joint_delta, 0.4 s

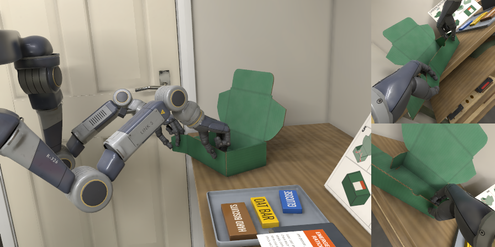R joints -27 46 -8 74 -1 -75 9, 588 103 880, 12 6 -99, 89 43 14, 0, tips 15 39 124, 23 53 125, 6 53 125, -10 40 65, -21 39 59. L joints 85 15 -56 115 50 -75 -32, 464 287 857, 33 -15 -93, -89 27 -36, 14, tips 15 -33 124, 24 -61 125, 6 -62 125, -10 -40 66, -21 -39 60. Torso joints 506. Base. Camera 472 -860 1247, 3 96 -27, 100 -5 -6

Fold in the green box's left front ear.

R491450495588443454563500t503525488i498489495m498487493r500500496l501500496 L497525504481562474458499t499501501i500500500m500500500r500500500l500499500 B500500500
